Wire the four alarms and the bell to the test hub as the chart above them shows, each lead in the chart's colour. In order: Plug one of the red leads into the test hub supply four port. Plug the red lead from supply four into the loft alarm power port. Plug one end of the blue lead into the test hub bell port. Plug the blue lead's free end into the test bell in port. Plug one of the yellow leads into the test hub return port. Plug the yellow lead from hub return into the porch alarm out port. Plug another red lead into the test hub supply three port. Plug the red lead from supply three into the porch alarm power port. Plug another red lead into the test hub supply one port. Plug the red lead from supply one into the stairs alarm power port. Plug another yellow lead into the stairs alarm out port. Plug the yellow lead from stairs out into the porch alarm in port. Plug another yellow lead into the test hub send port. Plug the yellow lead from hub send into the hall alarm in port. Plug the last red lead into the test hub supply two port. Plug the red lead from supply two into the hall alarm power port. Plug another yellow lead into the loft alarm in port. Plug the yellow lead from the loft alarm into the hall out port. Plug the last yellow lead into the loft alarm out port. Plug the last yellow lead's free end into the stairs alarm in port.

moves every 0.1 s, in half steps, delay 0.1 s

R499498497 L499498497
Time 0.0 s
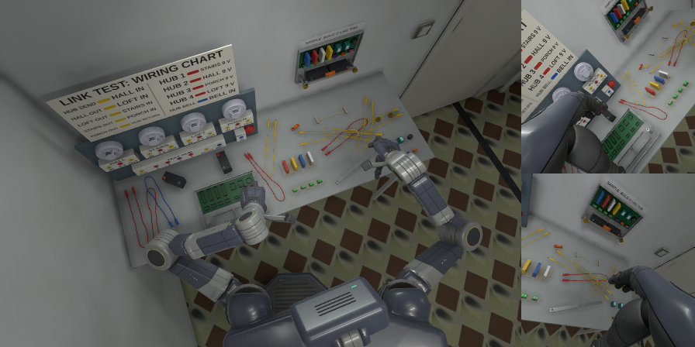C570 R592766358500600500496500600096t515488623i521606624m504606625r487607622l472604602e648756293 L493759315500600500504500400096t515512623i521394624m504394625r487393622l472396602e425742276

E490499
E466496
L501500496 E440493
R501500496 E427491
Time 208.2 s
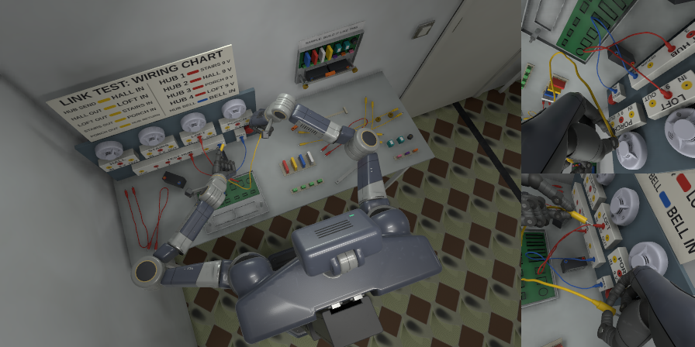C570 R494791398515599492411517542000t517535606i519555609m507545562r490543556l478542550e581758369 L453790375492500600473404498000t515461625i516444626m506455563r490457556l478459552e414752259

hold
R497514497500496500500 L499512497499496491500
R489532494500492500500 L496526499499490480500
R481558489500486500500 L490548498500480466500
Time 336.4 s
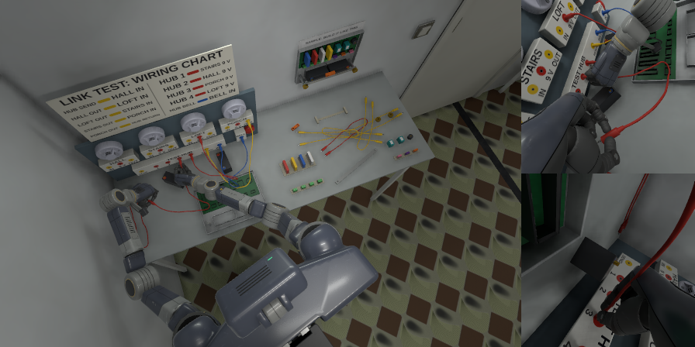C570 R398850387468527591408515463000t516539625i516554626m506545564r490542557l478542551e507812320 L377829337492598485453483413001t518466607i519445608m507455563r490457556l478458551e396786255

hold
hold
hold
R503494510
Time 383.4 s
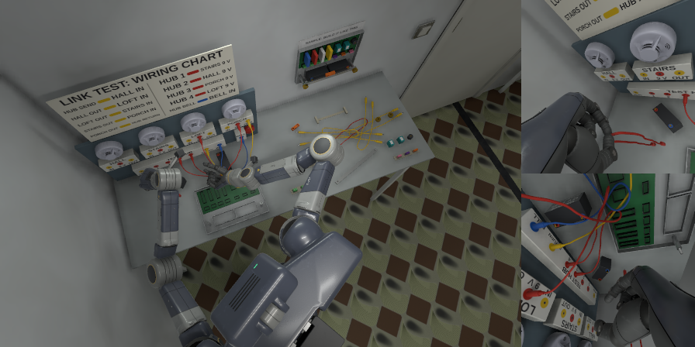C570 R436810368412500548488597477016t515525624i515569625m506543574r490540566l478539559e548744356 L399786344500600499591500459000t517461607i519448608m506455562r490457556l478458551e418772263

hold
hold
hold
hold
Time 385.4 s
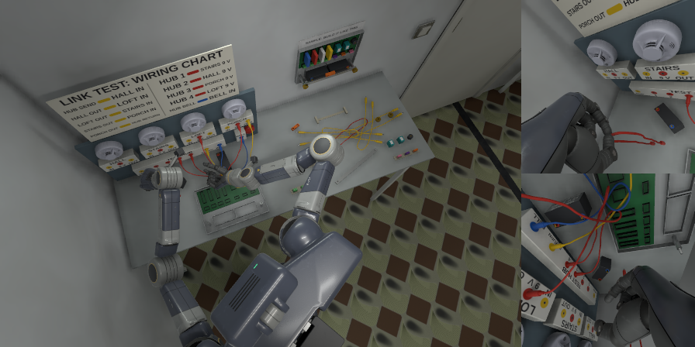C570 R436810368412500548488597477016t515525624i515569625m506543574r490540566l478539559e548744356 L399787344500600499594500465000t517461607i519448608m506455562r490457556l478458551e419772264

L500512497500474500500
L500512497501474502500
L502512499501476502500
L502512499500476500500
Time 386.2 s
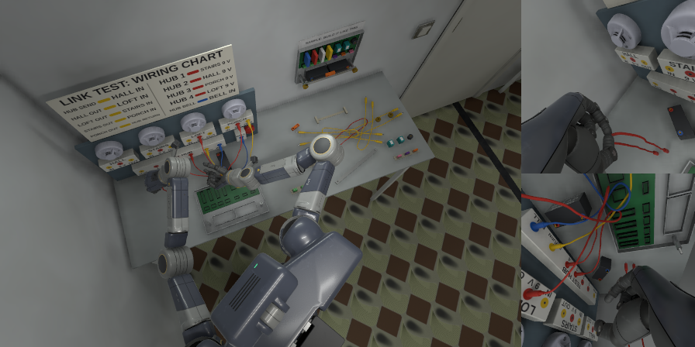C570 R436810368412500548488597477016t515525624i515569625m506543574r490540566l478539559e548744356 L400793345500600499600500500000t517461607i519448608m506455562r490457556l478458551e427767270

L499510496501496502500
L499510496
L502508496500498500500
L502510496
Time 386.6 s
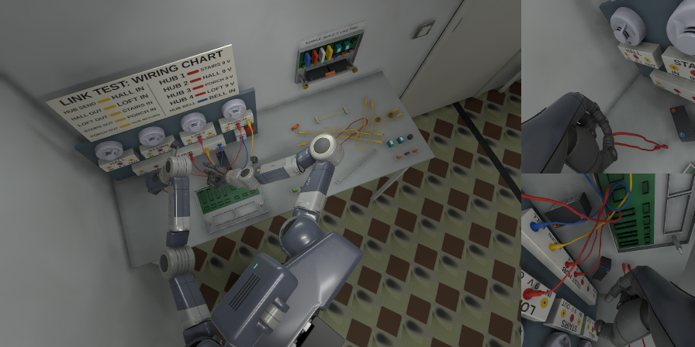C570 R436810368412500548488597477016t515525624i515569625m506543574r490540566l478539559e548744356 L399796345499600499600501504000t517461607i519448608m506455562r490457556l478458551e428768271

L502510496500498500500
L497512492500496500500
L493512488502494499500
L481514479502492499500
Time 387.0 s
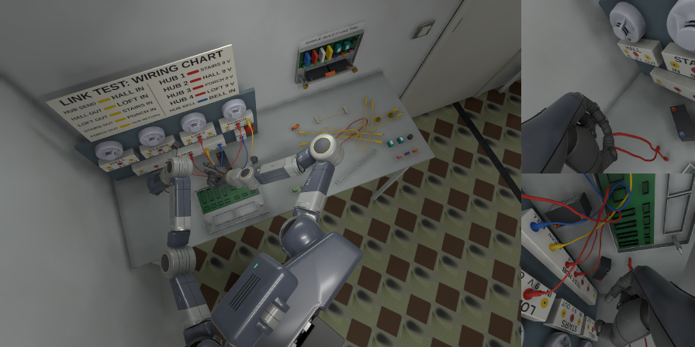C570 R436810368412500548488597477016t515525624i515569625m506543574r490540566l478539559e548744356 L399799344500600499600501507000t517461607i519448608m506455562r490457556l478458551e428770270

L472514471500490500500
L464518465500488500500
L461518460500488500500
L461518460500488500500
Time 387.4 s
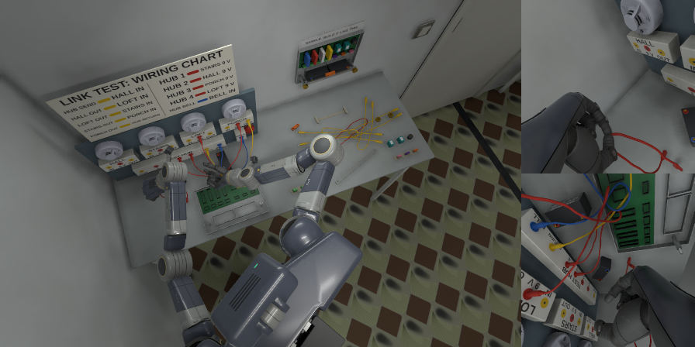C570 R436810368412500548488597477016t515525624i515569625m506543574r490540566l478539559e548744356 L392803339500600500599500515000t517461607i519448608m506455562r490457556l478458551e423774266

L461520460500488500500
L462524459500488500500e473518475
L462530459500490500500
L465538459500494500500
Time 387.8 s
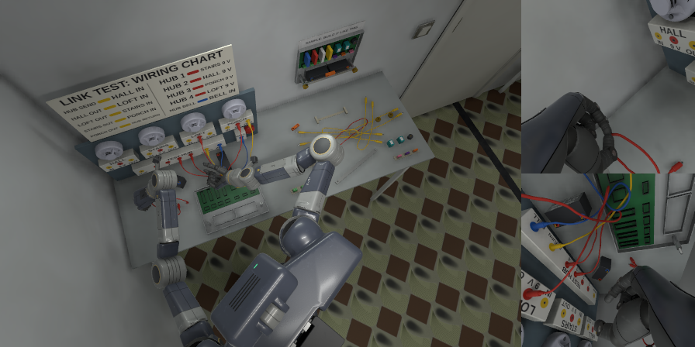C570 R436810368412500548488597477016t515525624i515569625m506543574r490540566l478539559e548744356 L383808330500600500597500524000t517461607i519448608m506455562r490457556l478458551e417780261

L465542459500494500500
L465544456500494500500
L465546456500496500500
L467548458500496500500
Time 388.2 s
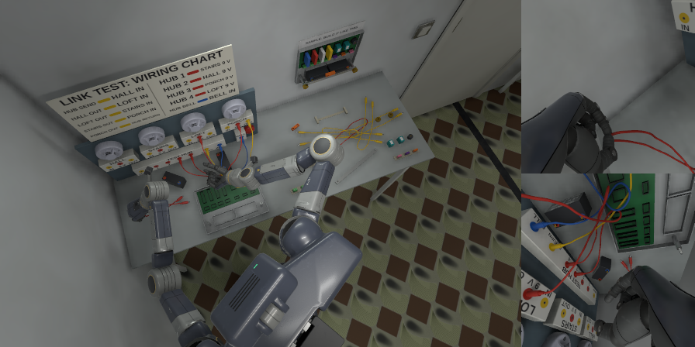C570 R436810368412500548488597477016t515525624i515569625m506543574r490540566l478539559e548744356 L376818322500600499596500528000t517461607i519448608m506455562r490457556l478458551e413788253

L468548459
L471550460
L475552461500504500500
L479556463500510500500
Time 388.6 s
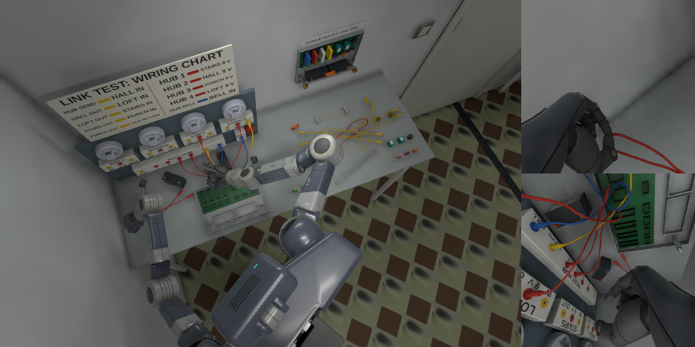C570 R436810368412500548488597477016t515525624i515569625m506543574r490540566l478539559e548744356 L369827314500600499596500529000t517461607i519448608m506455562r490457556l478458551e412794247

L480558465500512500500e494532457
L481560466501512502500
L482560468501512502500
L484560470500512500500
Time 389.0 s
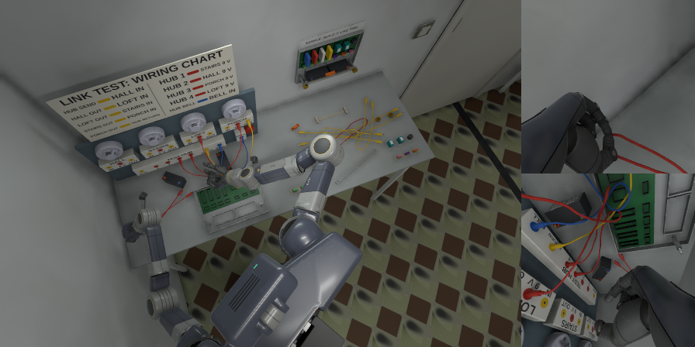C570 R436810368412500548488597477016t515525624i515569625m506543574r490540566l478539559e548744356 L364840307500600499598500521000t517461607i519448608m506455562r490457556l478458551e411801237

L485556471500510500500
L490552477500508500500
L494550487
L497548490500502500500
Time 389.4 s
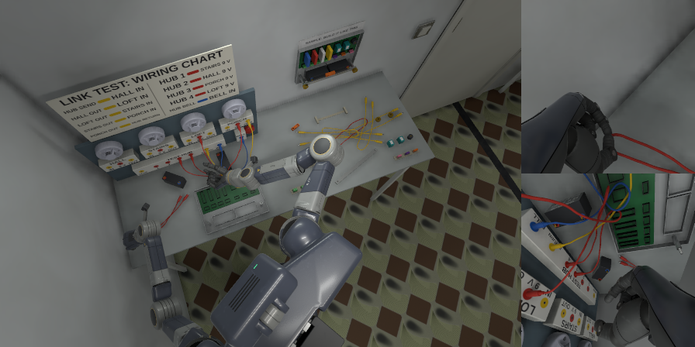C570 R436810368412500548488597477016t515525624i515569625m506543574r490540566l478539559e548744356 L361855302500600499599500513000t517461607i519448608m506455562r490457556l478458551e413808230

L498548491500504500500
L498544491
L498542491501502502500
L498530494
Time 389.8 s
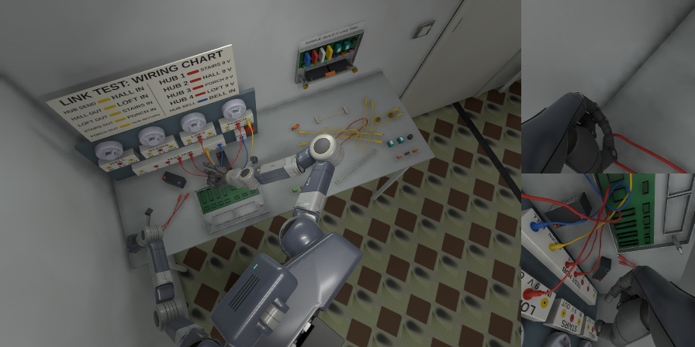C570 R436810368412500548488597477016t515525624i515569625m506543574r490540566l478539559e548744356 L360865300500600499599500511000t517461607i519448608m506455562r490457556l478458551e415810229

L499518496
hold
hold
hold
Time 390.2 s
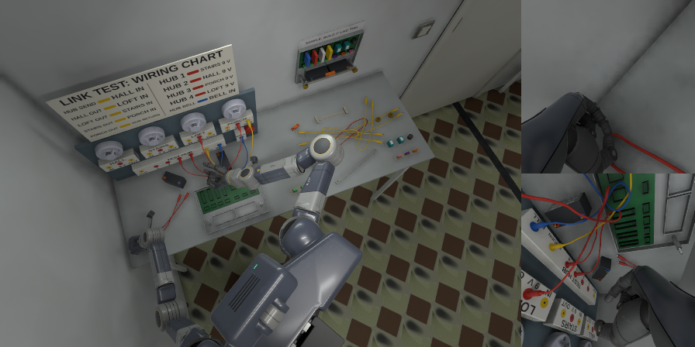C570 R436810368412500548488597477016t515525624i515569625m506543574r490540566l478539559e548744356 L360869300500600499599500511000t517461607i519448608m506455562r490457556l478458551e415811229

Lt502487492i502511493m500500501r500500501l500500501
L500500497t501496496i500502497m500501505r500501504l501502502
Lt501506499i499491499m500502510r500502508l501503507
Lt500510501i498488500m500500507r500501506l501502507
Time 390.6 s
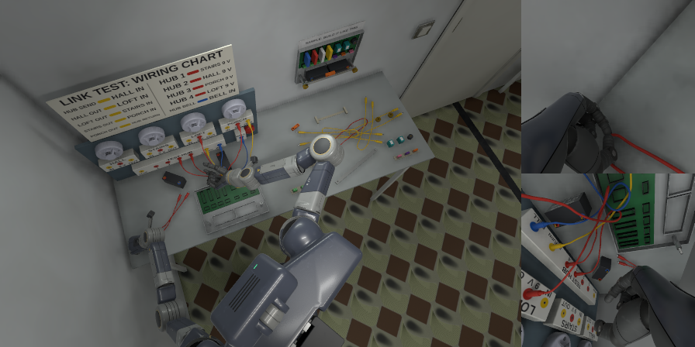C570 R436810368412500548488597477016t515525624i515569625m506543574r490540566l478539559e548744356 L360869300500600499599500511000t517461607i519448608m506456565r490458558l478459552e415811229

Lt500511502i498487501m500500503
Lt500506501i499494501m500500502r500500502l500500502
Lt500501499m500501503r500500502l500500502
Lm500500503l500500501
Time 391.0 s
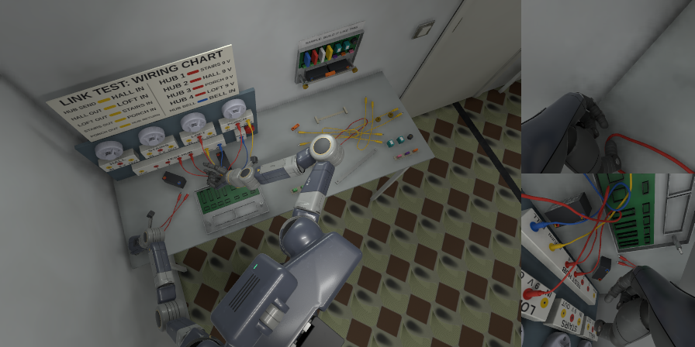C570 R436810368412500548488597477016t515525624i515569625m506543574r490540566l478539559e548744356 L360869300500600499599500511011t517471608i517435608m506456571r490459564l479461558e415811229

Lr500501501
Lr500501501
L502494496
L502486496
L503470498e489492496
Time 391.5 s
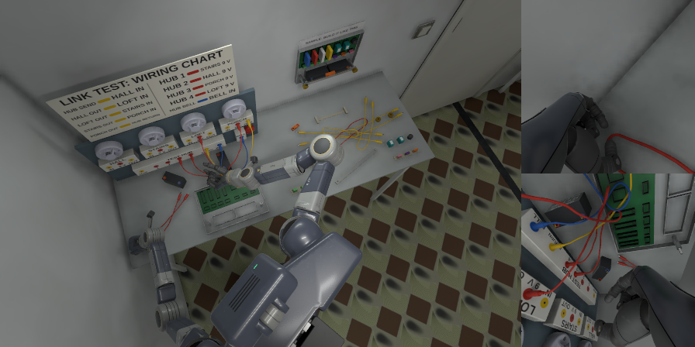C570 R436810368412500548488597477016t515525624i515569625m506543574r490540566l478539559e548744356 L360868300500600499599500511010t518471606i517435608m506456574r490460566l478461560e415811228

L503452498
L508430497
L515412493
L519400492
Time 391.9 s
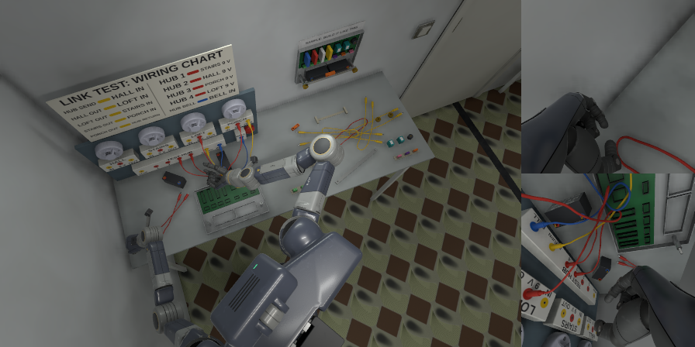C570 R436810368412500548488597477016t515525624i515569625m506543574r490540566l478539559e548744356 L361859300499600499599501511010t518470606i517435608m506456574r490460566l478461560e413810227

L522394493
L524392491e478474507
L522396493
L519414492
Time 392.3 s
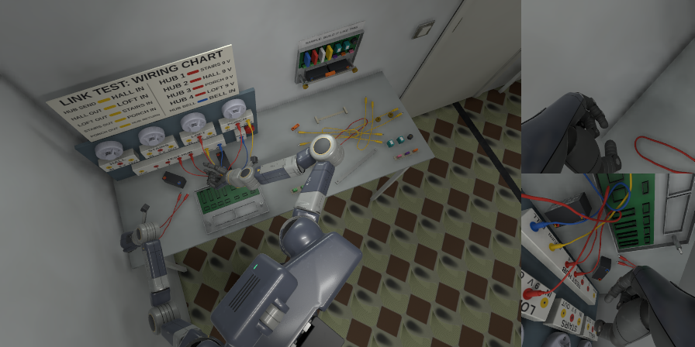C570 R436810368412500548488597477016t515525624i515569625m506543574r490540566l478539559e548744356 L366836298499600500599501511010t518470606i517435608m506456574r490460566l478461560e410807227

L515438496
L508464497
L503486498
hold
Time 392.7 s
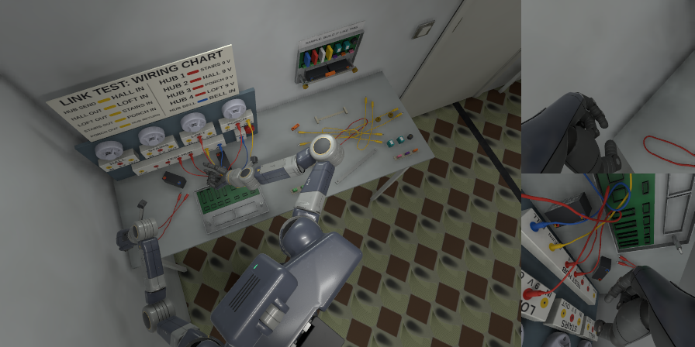C570 R436810368412500548488597477016t515525624i515569625m506543574r490540566l478539559e548744356 L369822298499600499599501511010t518470606i517435608m506456574r490460566l478461560e407803229

hold
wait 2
Rt500499500i500502500
Rt500491502i499511502
Rt500478502i499523502
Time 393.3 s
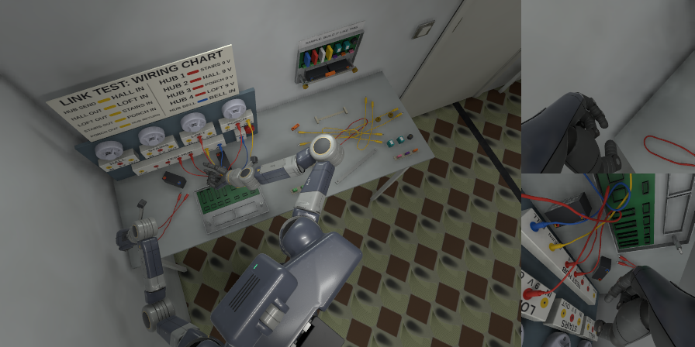C570 R436810368412500548488597477017t515524625i515570625m506543574r490540566l478539559e548744356 L369822298500600499599500511010t518470606i517435608m506456574r490460566l478461560e407802230

Rt500469499i500528499
Rt500472497i501525496
hold
hold
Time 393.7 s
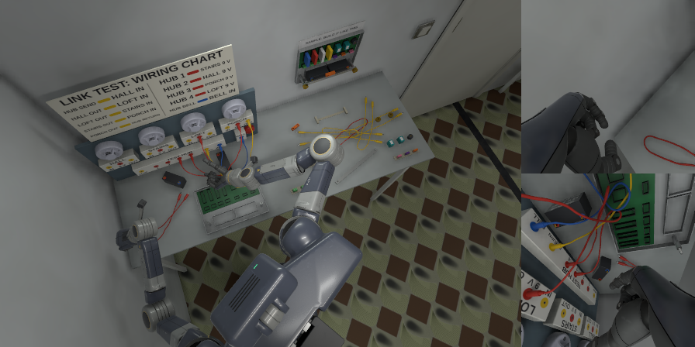C570 R436810368412500548488597477068t515490624i515604624m506543574r490540566l478539559e548744356 L369822298500600499599500511010t518470606i517435608m506456574r490460566l478461560e407802230

hold
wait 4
Lt500503505i499496506
Lt500514514i497484515
Lt501525518i497469516
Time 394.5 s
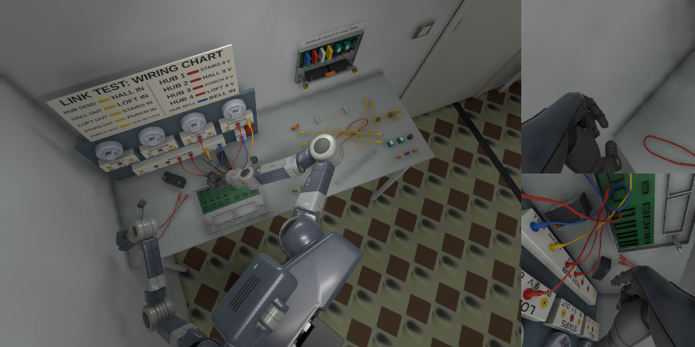C570 R436810368412500548488597477071t515488623i515605624m506543574r490540566l478539559e548744356 L369822298500600499599500511017t518475612i516429616m506456574r490460566l478461560e407802230

Lt499534512i499466508
Lt499528503
Lt497517498i501490498
hold
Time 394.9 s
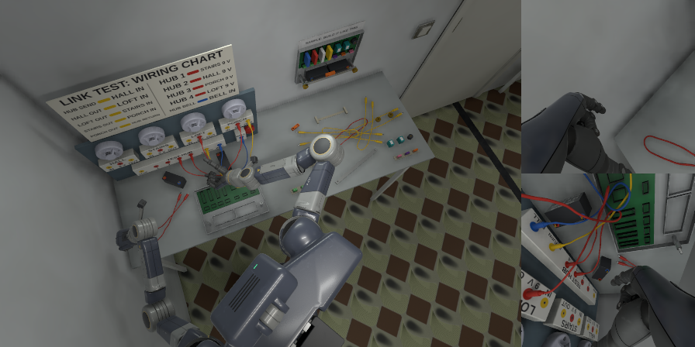C570 R436810368412500548488597477071t515488623i515605624m506543574r490540566l478539559e548744356 L369822298500600499599500511069t516510624i515395624m506456574r490460566l478461560e407802230

hold
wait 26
Le519514511
Le535526521
Le539526523
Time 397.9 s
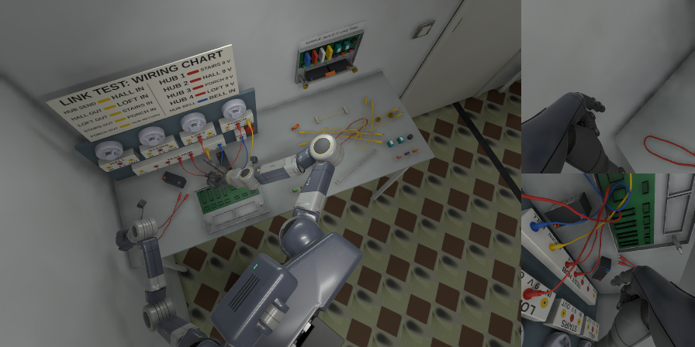C570 R436810368412500548488597477071t515488623i515605624m506543574r490540566l478539559e548744356 L369822298500600499599500511072t515512623i515394623m506456574r490460566l478461560e411805232

Le539520523
Le539518523
Le537516524
Le538514526
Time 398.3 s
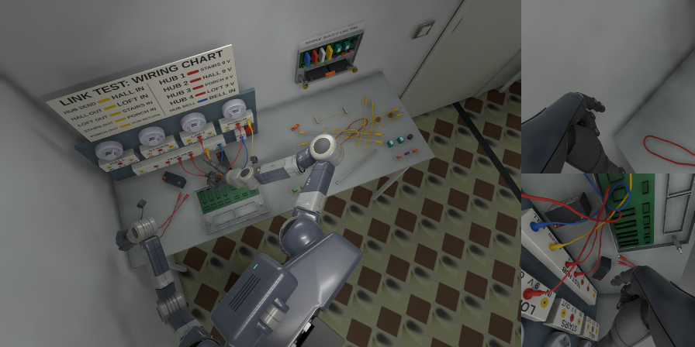C570 R436810368412500548488597477071t515488623i515605624m506543574r490540566l478539559e548744356 L369822298500600499599500511072t515512623i515394623m506456574r490460566l478461560e420810237

L500498497e538510526
Le531506519
hold
hold
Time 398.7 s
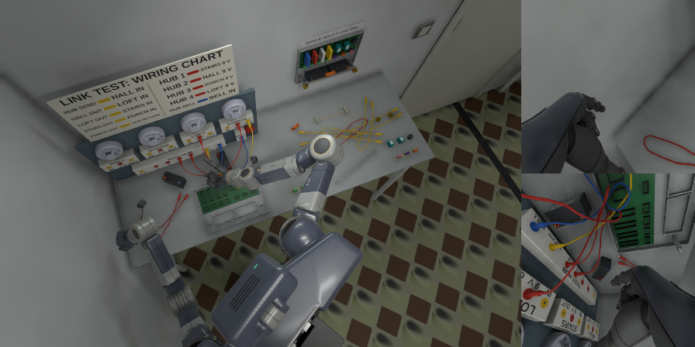C570 R436810368412500548488597477071t515488623i515605624m506543574r490540566l478539559e548744356 L369822298500600499599500511072t515512623i515394623m506456574r490460566l478461560e426811241

hold
hold
hold
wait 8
Le485496491
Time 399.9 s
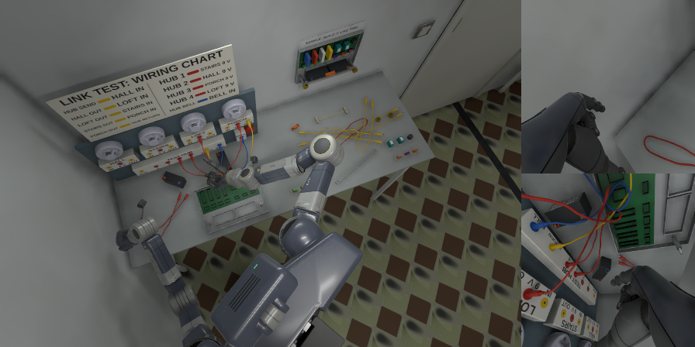C570 R436810368412500548488597477071t515488623i515605624m506543574r490540566l478539559e548744356 L369822298500600499599500511072t515512623i515394623m506456574r490460566l478461560e426811241

Le476494486
Rt501513502i500486502 L501498494498504501500t500487501i500515502
Rt501516500i500483498 L503498495494512502500t500484501i500518502
Rt500515498i500485496 L508500497485522507500t500486501i500516501
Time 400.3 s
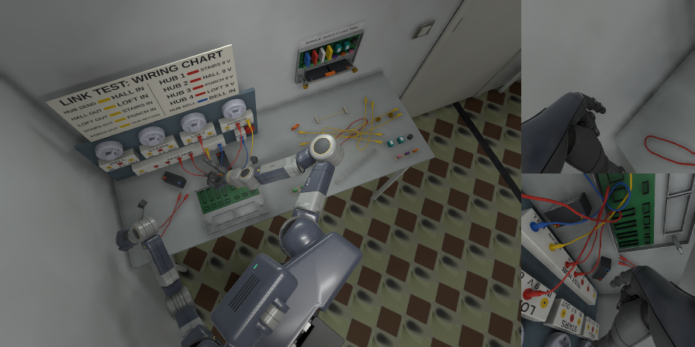C570 R436810368412500548488597477055t515498625i515593625m506543574r490540566l478539559e548744356 L369822297499600497600502507055t515502624i515407625m506456574r490460566l478461560e423811238

Rt500510492i500488486 L510500497476534511500t500488500i500512500
Rt500511485i501488485 L515500496471544515500t500486500i500512500
Rt500510485i501489488 L515500493470548516500t500487500i500512500
Rt501512490i501490495 L515500493467548516500t500489500i500512500
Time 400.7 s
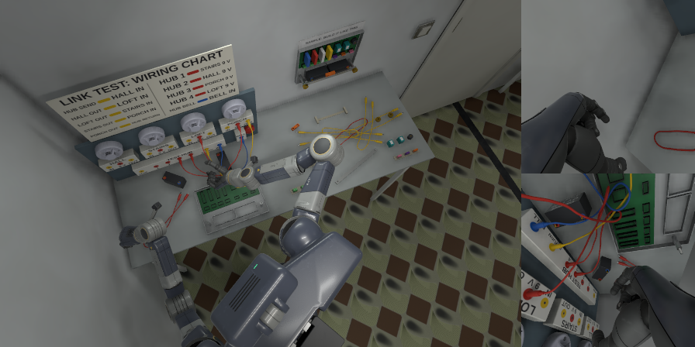C570 R436810368412500548488597477031t516514611i516576609m506543574r490540566l478539559e548744356 L371821297484596479596510474032t515486624i515422625m506456574r490460566l478461560e423813234

Rt501512496i501490499 L518502494467550516500t500491500i500505500
R499500496497504502500i500495500 L516502495467550516500t500492500i500505500
R495506494492510506500t501509499i501495500 L517504492467550516500t500500499i500504499
R486514488484520512500t500498500i500499500 L515504490468550518500t501493498i501513497m500500498r500500498l501500498
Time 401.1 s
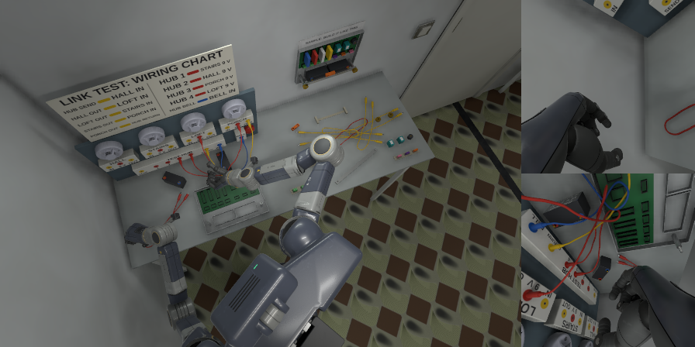C570 R436811368414500551485596475015t517526607i517568608m506543574r490540566l478539559e549747357 L374822295461585465578510438019t515477624i515430625m506456574r490460566l478461560e424817228

R478520485473532521500t500497499i501496499m500500498r500500498l501500499 L515502490466548519500t500498500i500502500m500500501r500500501l501500500
R472526481467540529500t500499500i500498500m500500501r501500500l500500501 L518502491465548517500t501489499i501508499m500500499r500500499l500500499
R471528480465544530500t500503500i500498500m500500501r501500500 L518504491462548517500t499501501i499495502m500500501r500500501l500500501
R469528481464546529500t501504500r500500501l500500501 L517506489464546519500t500496499i500504499
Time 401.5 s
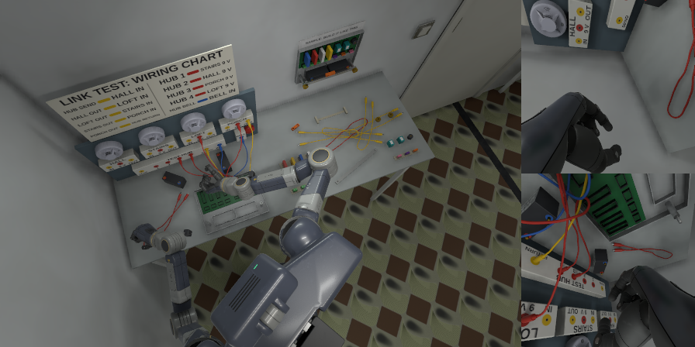C570 R431817366432500573458582461014t517525607i518565608m506543574r491540566l478539560e548777354 L377822294437568463548498412009t516470624i516437624m506456573r490460565l479461559e426820221

R468526482462546530500t500501500i500499500 L514504489462544520500t499504501i499495501
R468526479464544531500t500502499i500496499m500500498r499500499l501500499 L513504487462544520500
R469526481464544531500t500500499i500499500m500501500r499500500 L516504488462544520500
R468526482462546530500t500503499i500497499m500500499r500500499l500500499 L516504488462544520500
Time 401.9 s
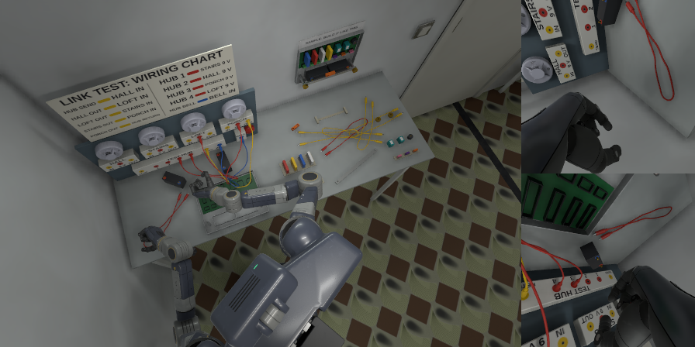C570 R425822364456509589431561460011t517528606i518563607m506543573r490540566l479539559e540799345 L379822292419550470522479405014t515474624i515433625m507456574r490460566l479461559e428823215

R469526484462546530500t500501501i500502501m500500501r500500501l500500501 L514504486461544521500t500501500
R469526484464544531500t500501501i500501500 L514504486461544521500
R469524486464544531500 L514504486462546520500e517508461
R469524486464544531500 L513502484463546521500
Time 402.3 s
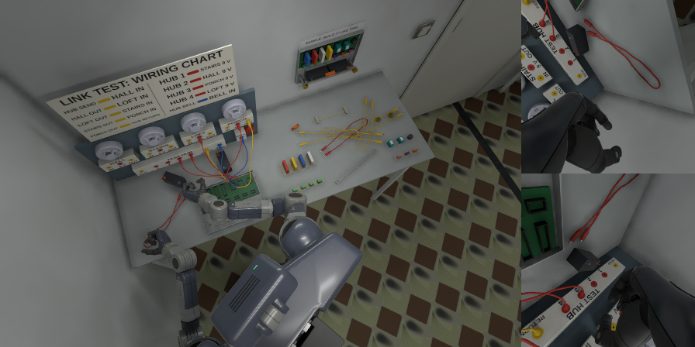C570 R420829361485530594409532475010t517529606i518564608m506543574r490540566l479539560e527816330 L381822291405530489495453412016t515475624i515432625m507456574r490460566l479461559e433826208

R469524486464544531500 L512502486465546523500
R470522488465544530500 L513504484467546523500e536510459
R473520491465542527500 L512504483473546524500e549510459
R475520491467540529500 L510502484476544524500e560510466
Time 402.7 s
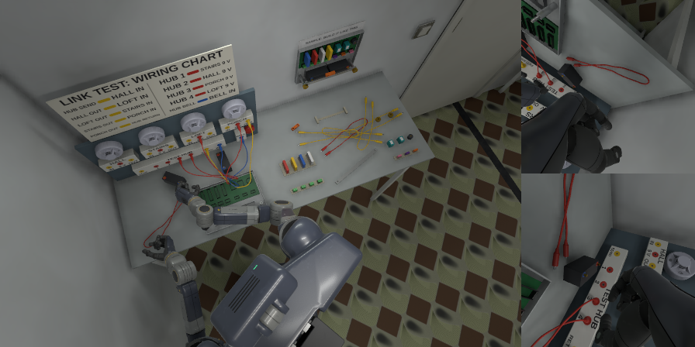C570 R413837358508558581400505507010t517529606i518564607m506543574r490540566l479539560e510819323 L384823288403512522476428435016t515475624i515432625m507456574r490460566l479461559e444829196

R478520492468536528500 L508498488479542522500e522498460
R479518493470534524500 L508498488481540521500e458478437
R478518495469538525500 L508502484477542523500
R474524493467542529500 L508506481476548524500
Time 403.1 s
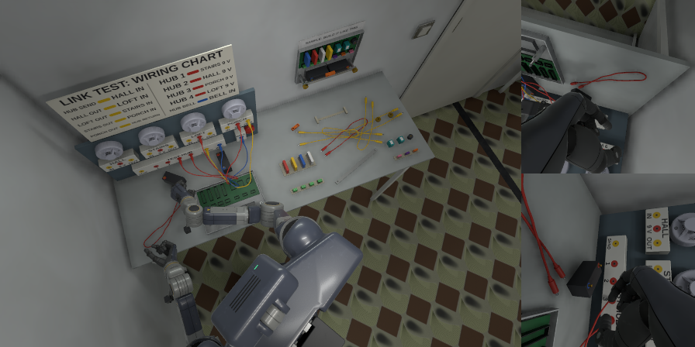C570 R408842356516578561407491536010t517529606i518564607m506543574r490540566l479539560e501817322 L387822287414502551472414456016t515475624i515432625m507456574r490460566l479461559e439824183

R475528491467542529500 L508504481476548524500
R482532494467538526500 L508500484476546524500e416428436
R488542497476526519500 L508498491481538518500
R494554499489514511500 L506498495487524513500
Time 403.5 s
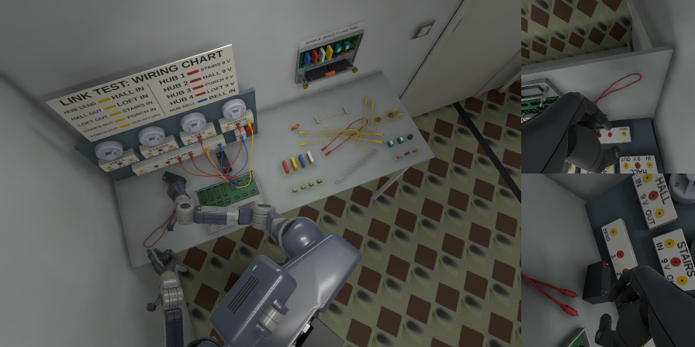C570 R403851354514592537423487562010t517529606i518564607m506543574r490540566l479539560e495816319 L389823285436500577477405481016t515475624i515432625m507456574r490460566l479461559e421810168

R500550500495506507500 L504498499493512508500
R503536500 L504498499
R504518499
R503506498500500500500
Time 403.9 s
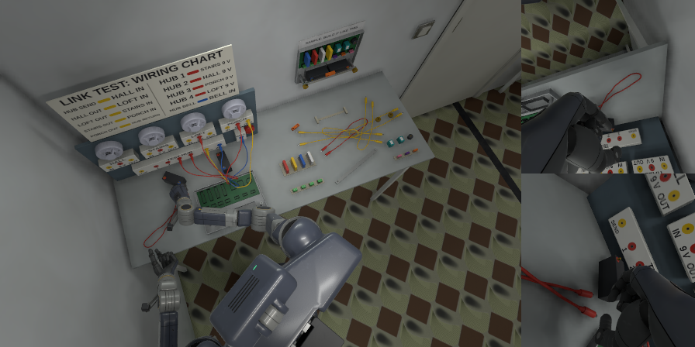C570 R403859354513593534425486565010t517529606i518564607m506543574r490540566l479539560e496817317 L389823285440500580479403485016t515475624i515432625m507456574r490460566l479461559e418806167

hold
hold
hold
hold
R503498500e499494508
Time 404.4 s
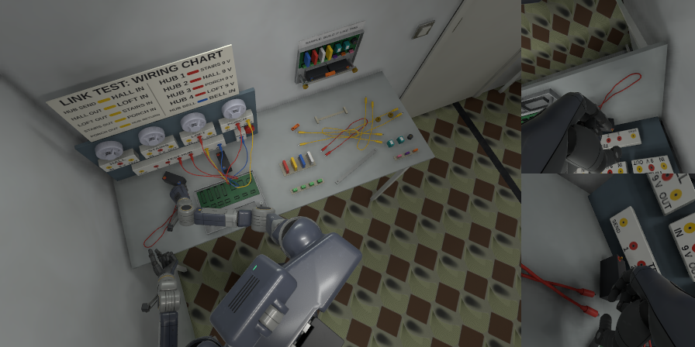C570 R403860354513593534425486565010t517529606i518564607m506543574r490540566l479539560e496817317 L389823285440500580479403485016t515475624i515432625m507456574r490460566l479461559e418806167

R502498503 L503500500
R502498503
R503498500
L503498500
hold
